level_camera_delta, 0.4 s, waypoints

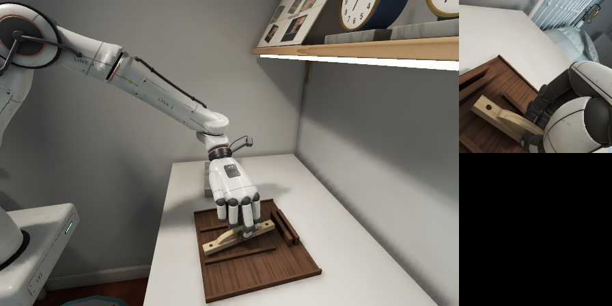R 29 434 452, 3 99 -14, 41 -14 -90, 10, tips 22 50 177, 34 82 178, 10 81 178, -14 57 89, -30 56 80. Base. Camera 1291, -1 42 91, 100 2 0

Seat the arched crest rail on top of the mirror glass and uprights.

R502436538501485499490t503528490i498487495m499486494r500501494l500501496
